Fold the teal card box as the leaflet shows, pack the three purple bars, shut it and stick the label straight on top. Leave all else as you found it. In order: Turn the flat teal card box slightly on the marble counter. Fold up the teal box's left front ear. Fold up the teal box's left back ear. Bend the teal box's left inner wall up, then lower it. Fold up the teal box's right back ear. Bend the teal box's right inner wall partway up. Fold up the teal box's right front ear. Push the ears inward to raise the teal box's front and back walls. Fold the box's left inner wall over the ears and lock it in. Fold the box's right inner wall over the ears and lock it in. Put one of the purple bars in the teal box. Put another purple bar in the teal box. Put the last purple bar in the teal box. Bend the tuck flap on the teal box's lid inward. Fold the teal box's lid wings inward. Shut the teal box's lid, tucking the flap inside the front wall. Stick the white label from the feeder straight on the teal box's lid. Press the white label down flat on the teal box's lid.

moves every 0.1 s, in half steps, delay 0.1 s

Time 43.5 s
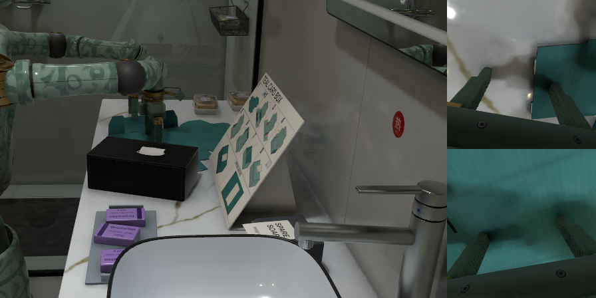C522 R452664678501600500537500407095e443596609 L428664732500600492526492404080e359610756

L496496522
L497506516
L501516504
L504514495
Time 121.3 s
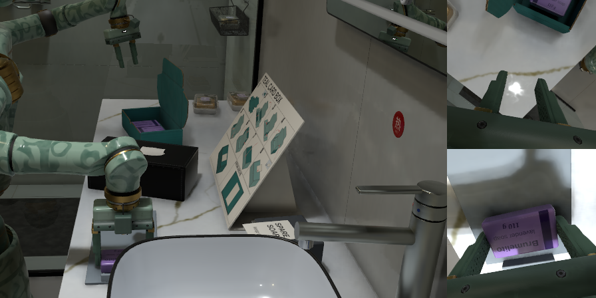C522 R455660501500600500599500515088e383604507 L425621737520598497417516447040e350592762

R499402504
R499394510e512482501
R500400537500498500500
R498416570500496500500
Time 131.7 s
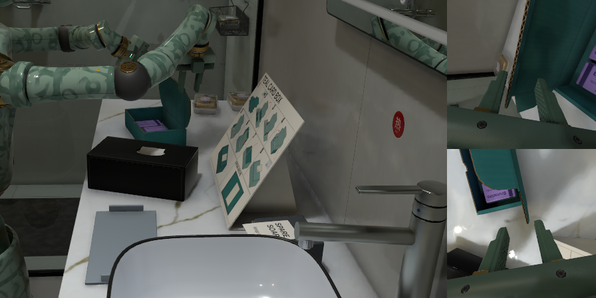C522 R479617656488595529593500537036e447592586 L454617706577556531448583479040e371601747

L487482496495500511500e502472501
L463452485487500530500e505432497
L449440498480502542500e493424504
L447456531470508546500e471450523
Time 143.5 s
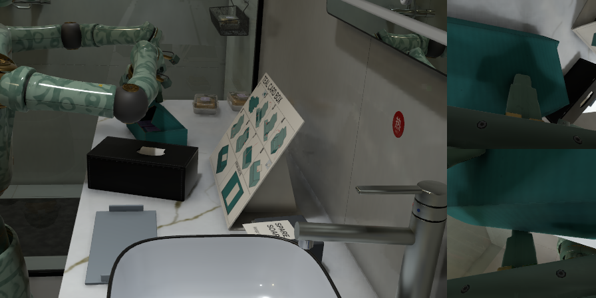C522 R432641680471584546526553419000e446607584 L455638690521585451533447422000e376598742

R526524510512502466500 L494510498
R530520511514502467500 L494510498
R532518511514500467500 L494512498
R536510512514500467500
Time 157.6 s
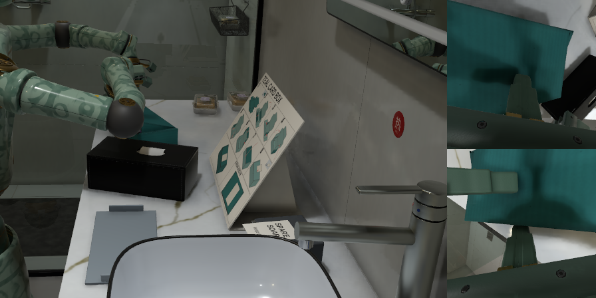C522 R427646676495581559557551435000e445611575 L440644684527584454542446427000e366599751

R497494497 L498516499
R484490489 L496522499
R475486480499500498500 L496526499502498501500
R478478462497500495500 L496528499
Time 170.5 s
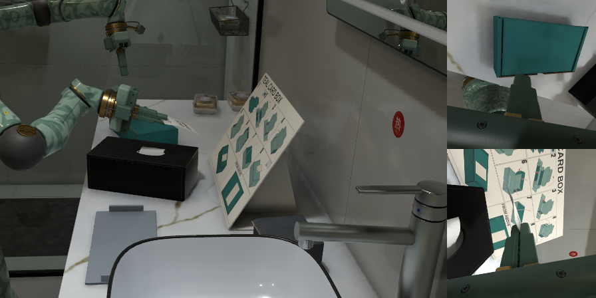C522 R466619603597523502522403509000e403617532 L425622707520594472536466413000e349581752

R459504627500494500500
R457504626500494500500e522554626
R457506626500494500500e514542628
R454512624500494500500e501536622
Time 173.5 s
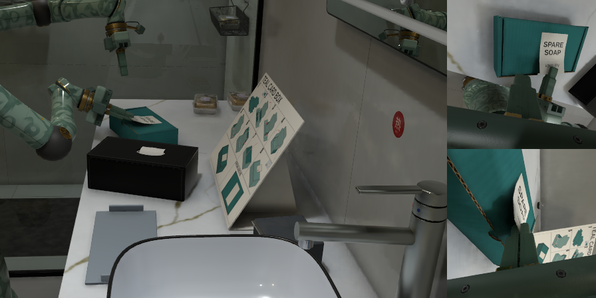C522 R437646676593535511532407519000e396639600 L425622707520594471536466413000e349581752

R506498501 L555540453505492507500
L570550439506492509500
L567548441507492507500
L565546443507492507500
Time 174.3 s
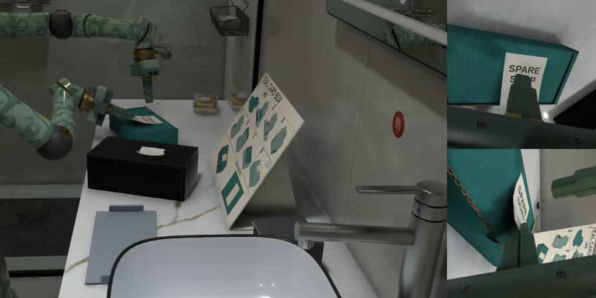C522 R438646676593535511532407519000e396639600 L450641687511598481548478415000e376588719

L508548491502498498500
L502538500
L500528498
L500514498
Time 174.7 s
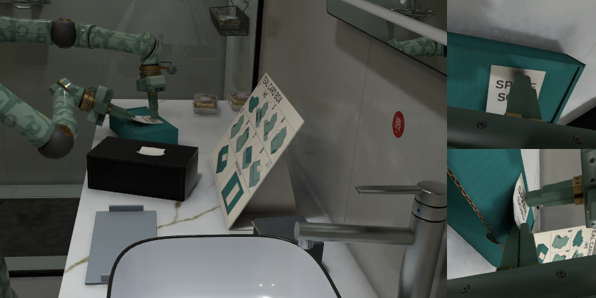C522 R438646676593535511532407519000e397638600 L452650685511598482549479416000e377592716

hold
hold
L498516498
R498498498500500500512 L500520498
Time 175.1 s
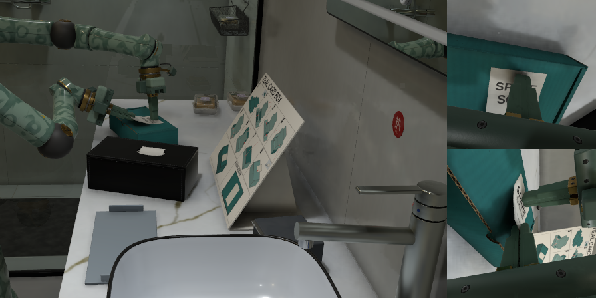C522 R438646676593535511532407519000e397638600 L452650685511598483549479415000e376592716

L500522498
hold
R498500500
hold
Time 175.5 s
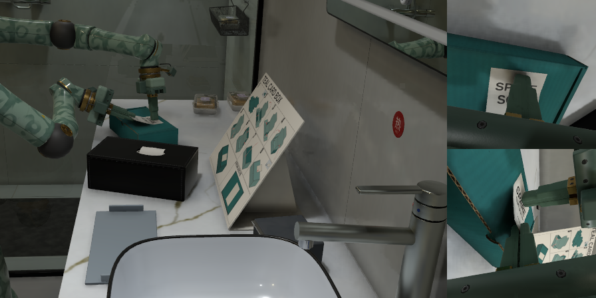C522 R438646676593534511532407519000e397638600 L452650685512598482549479416000e377592716

hold
R500498498500500502510
R502494500
R502492500
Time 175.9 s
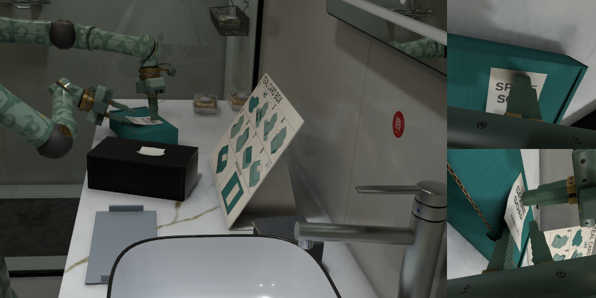C522 R437646676593535511533407519022e397638600 L452650685512598483549479415000e377592716

hold
hold
R500500498
R497500495
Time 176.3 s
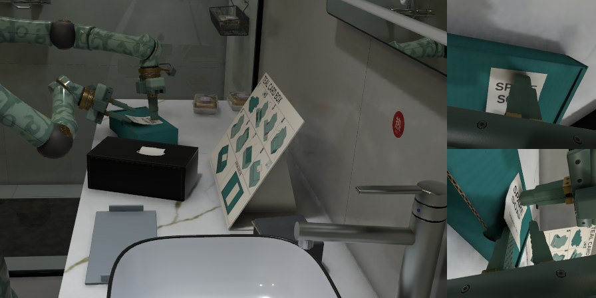C522 R437645676593535511533407519022e397638600 L452650685512598483549479415000e377592716

R497500495
hold
hold
hold
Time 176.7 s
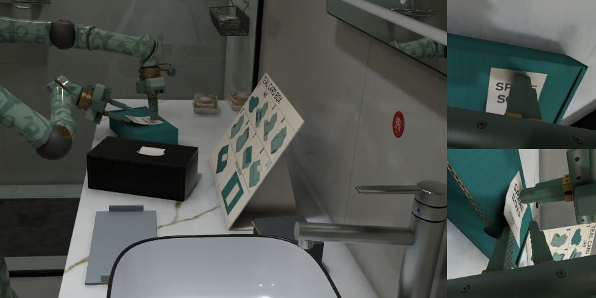C522 R436644675593535511533407519022e396639600 L452650685512598483549479415000e377592716

hold
hold
R504502503
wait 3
R489500492503486507497
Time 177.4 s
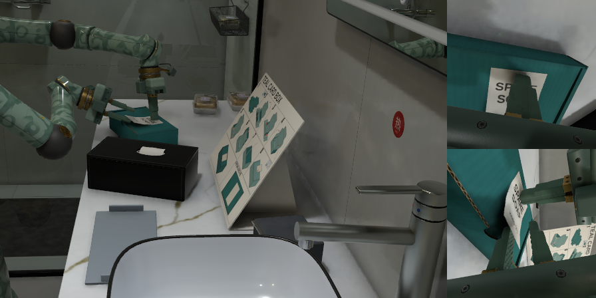C522 R436645675593535511533407519022e396638600 L452650685512598483549479415000e377592716

R476500486508474512500
R477502482510470512500
R484504489510468514496
R487504492510466514500e541472432
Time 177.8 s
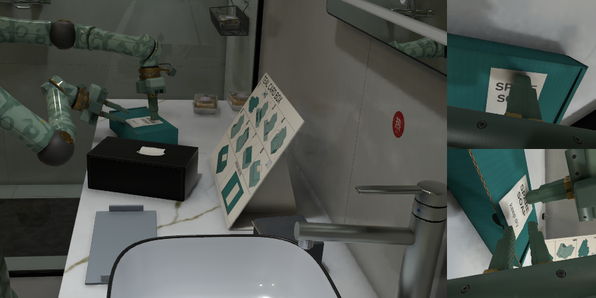C522 R431645673585542533537409521015e402638587 L452650685512598483549479415000e377592716

R487504492510468512497e539468432
R488506490510468514500
R489508492509468516497
R493518495507470518500
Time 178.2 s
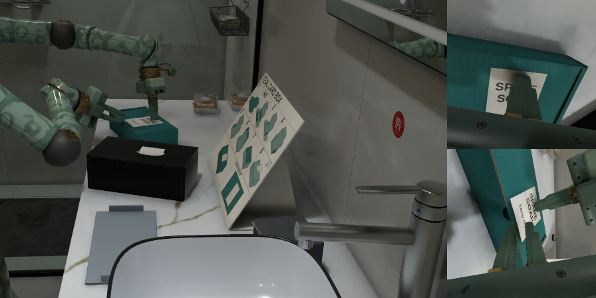C522 R428646670570546555541412523009e409631572 L452650685512598483549479415000e377592716

R498528500507472519491
R509532504505478519500
R517528507501486514500
R513518506499494508500 L498518498
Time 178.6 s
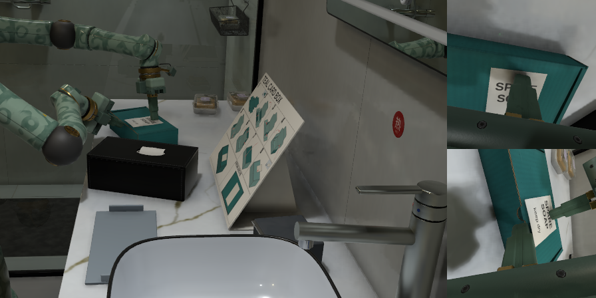C522 R429651671554552566547416527000e412626564 L452650685512598483549479415000e377592716

L498514498
L491514492
L484514489
L475516483
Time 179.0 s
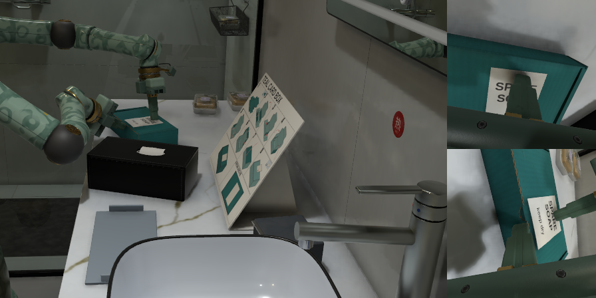C522 R429652671553553567548417528000e412625564 L451650685513598483549479416000e376592718

L473518481
L478518484
R508502503500500500500
hold
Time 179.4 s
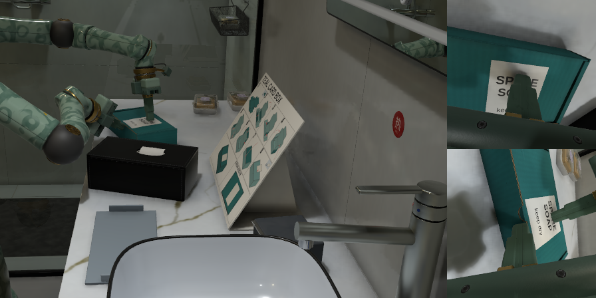C522 R429652671552553567548417528000e412625564 L448650683513598483549479415000e375592721

hold
L478516486
L465516478
L458518474
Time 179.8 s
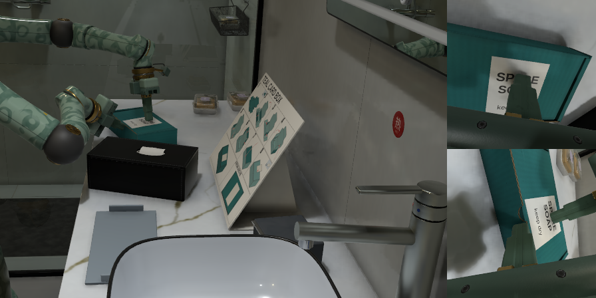C522 R429652671552553567548417528000e412625564 L446650682513598483549479415000e374592723

L458518474
L459518477
L459518477
L458518474e494500511
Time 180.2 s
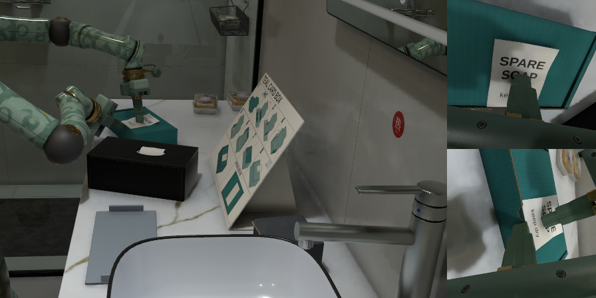C522 R429652671552553567548417528000e412625564 L439651678514598484549479415000e371592727

L460520475
L469518480
L482516489
L491498494
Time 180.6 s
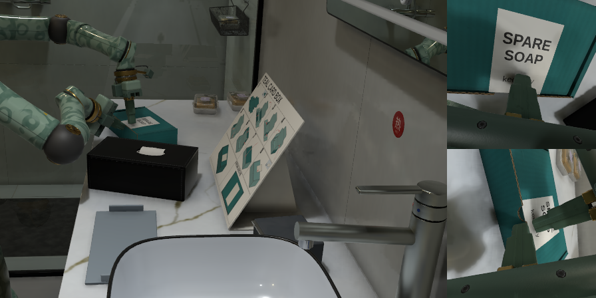C522 R429652671552553567548417528000e412625564 L435651675514598483549479415000e371591729

R502500500 L494478499497500506510
R491486492 L497456516497500504507
R483466483500500500516 L490446533500500502506
R492442466500500500500e513468474 L476448553
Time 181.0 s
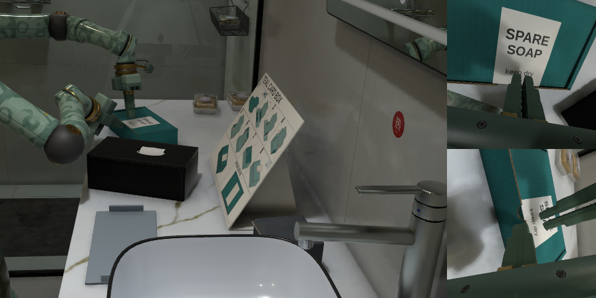C522 R427648669552553567548417528002e412624562 L434643678511598482549479415017e369586731

R508428453500500500531e518450458 L467452569500500500511
R520422447 L464456579
R524420445500500500517 L464456579500500502511
R527416442 L462456578
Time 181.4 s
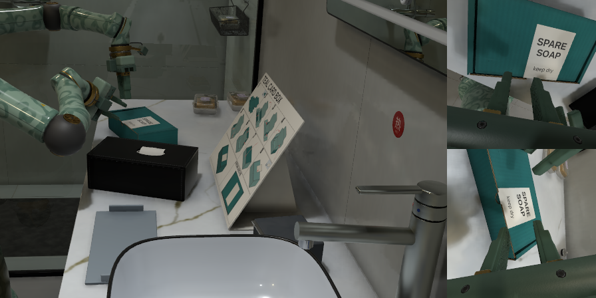C522 R431632658552553567548417528050e415613552 L427633694511598482549479416039e359581743

R526422448 L462458578500500500512
R516452468 L461456580
R506484489 L464458575
L478474545
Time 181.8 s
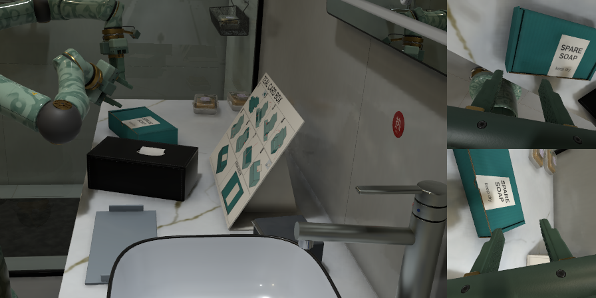C522 R434622651552553567548417528050e415605544 L419624711512598482549478416051e347577753

R500500500 L493492515
hold
hold
hold
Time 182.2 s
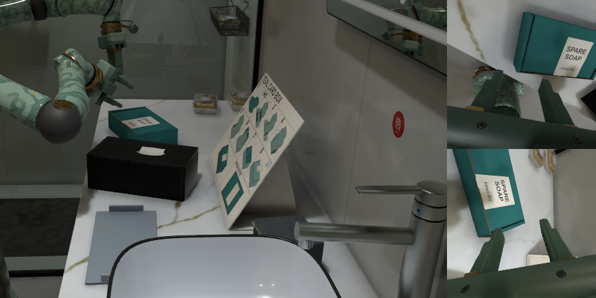C522 R434622651552553567548417528050e415605544 L418623713511598482549479416051e346577753

hold
R498498500
R496498499
L498500502
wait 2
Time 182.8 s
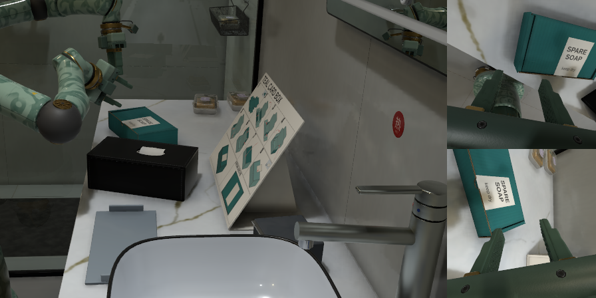C522 R434621651552553567548417528050e415605544 L418623713511598482549479416051e346577753

hold
R512524512486482500482 L528516466500500500486
R524548525472462499464 L557534431500500500472
R534556526469456501500 L570544417
R532554524471456501486 L570542417500498500487
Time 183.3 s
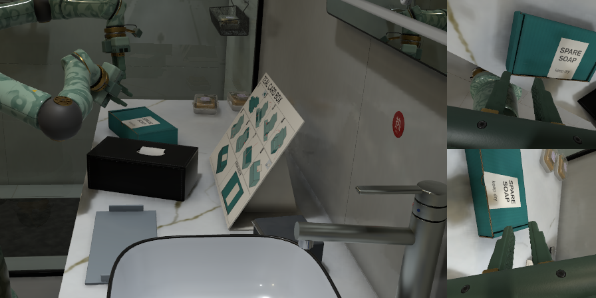C522 R437628654541562567541422547014e417602547 L426628704511598482549479416023e357579745

R526556525474458499500 L565540418
R525562521478466498500 L565542418500498498491
R518562515486480500500 L560550427
R510558510 L547556441
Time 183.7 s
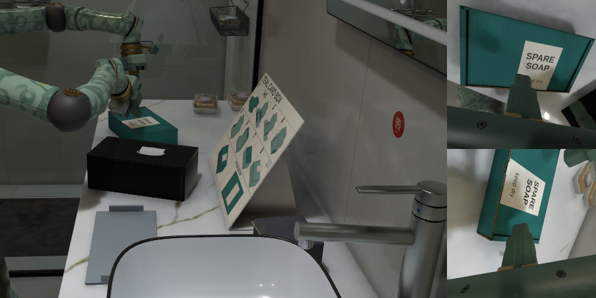C522 R444641659523574564525432569000e420602554 L440637687511598482550479416000e371584728

R503542505 L526556466
R500526500 L508552487
R498512500 L500540498
R498504500 L500528500
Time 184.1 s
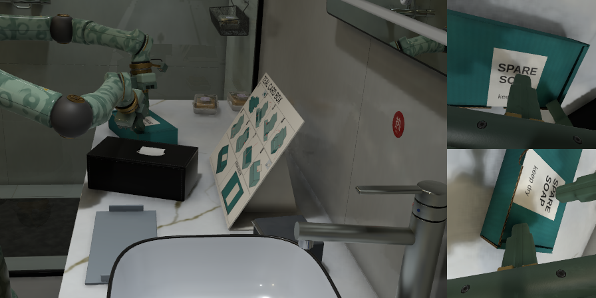C522 R445649660522574563525433570000e419606555 L445649681511598482550479416000e374591723

L504514503
L507508505
L511508508
L515508509
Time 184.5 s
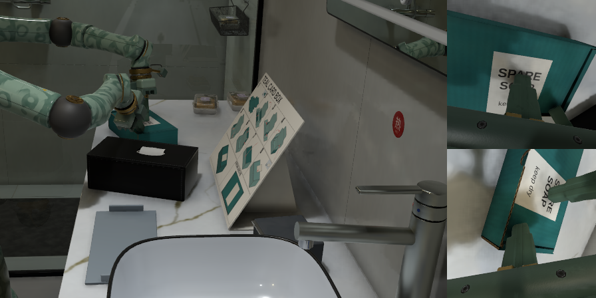C522 R444649660522574563524433570000e419606555 L445650681511598482550479416000e374592722

L515508509
L513508508
hold
L505508505
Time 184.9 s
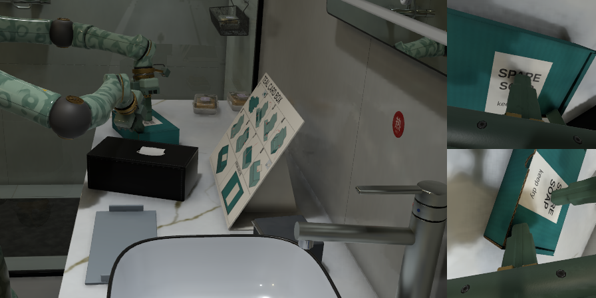C522 R444649660522574564524433570000e419606555 L447650683511598482550479416000e375592720

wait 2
R500508500
R500516500
L507508505
L511508508
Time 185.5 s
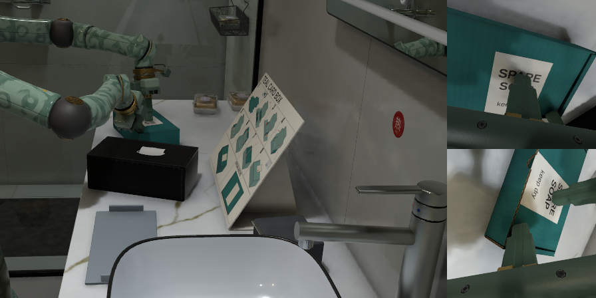C522 R444650660522574564524432569000e419606555 L448650683511598482550479416000e375592720

L514508511
L516510511
L516510511
L516510511
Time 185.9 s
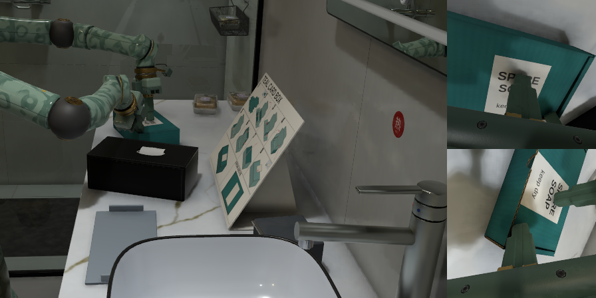C522 R444650660523573564524432569000e419606555 L449650683511598482550479416000e376592718

hold
R500514500
hold
hold
R500516500 L504498499500504498500
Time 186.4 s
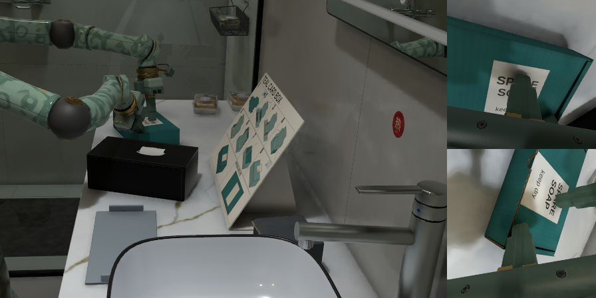C522 R444650660523573564524432569000e419607555 L450650684511598482550479416000e376592718

R502520500 L499488492500508500500
L487486483500508500500
L475490479
L476504486
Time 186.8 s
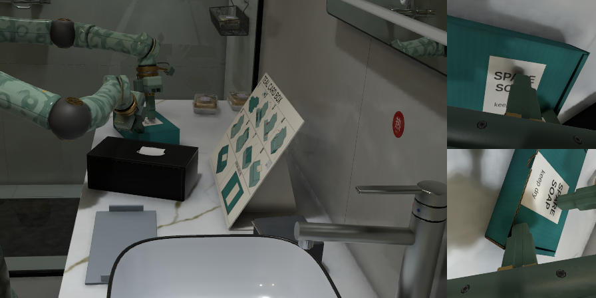C522 R444650660522573564524432569000e418607555 L448648681510598482546479414000e375591720

L483514491
L491520494
L498522498
L506514503
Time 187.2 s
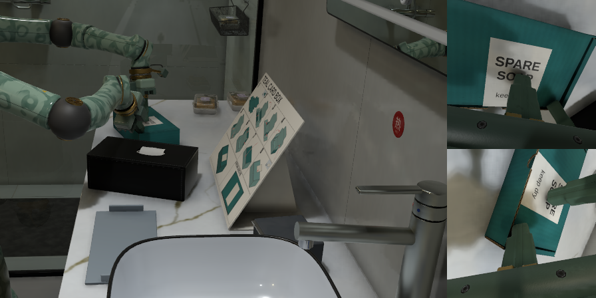C522 R444650660522573564524432569000e418607555 L445651679511598482546479414000e374592722

L509514506
L515514507
L519514509
R500520500 L518514511
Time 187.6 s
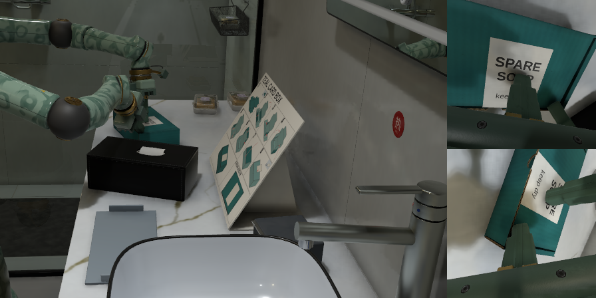C522 R444650660523573564524432569000e418607555 L445651680510598481546479414000e375593720

L518514513502500498500
L520514514
L520516514
L516516511
